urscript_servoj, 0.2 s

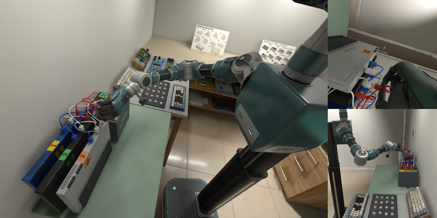R joints 37 51 -45 108 81 -25 -93, 609 -84 271, 90 19 -39, -18 98 7, 0, tips 17 35 106, 19 55 108, 7 45 63, -10 43 56, -22 42 51. Torso joints 793. Base. Camera 440 329 716, -14 -72 -68, -99 4 16
servoj([0.6440, 0.8898, -0.7885, 1.8781, 1.4104, -0.4350, -1.6269])
rq_move(254)
set_thumb([0.017, 0.035, 0.106])
set_index([0.019, 0.055, 0.108])
set_middle([0.007, 0.045, 0.063])
set_ring([-0.010, 0.043, 0.056])
set_little([-0.022, 0.042, 0.051])
set_torso([0.793])
set_base([0.000, 0.000, 0.0000])

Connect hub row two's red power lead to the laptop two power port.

servoj([0.6273, 0.8808, -0.7968, 1.8581, 1.4435, -0.4180, -1.6824])
rq_move(255)
set_thumb([0.018, 0.044, 0.101])
set_index([0.021, 0.046, 0.102])
set_ring([-0.011, 0.043, 0.056])
set_little([-0.021, 0.041, 0.052])
set_base([0.000, 0.000, -0.0002])
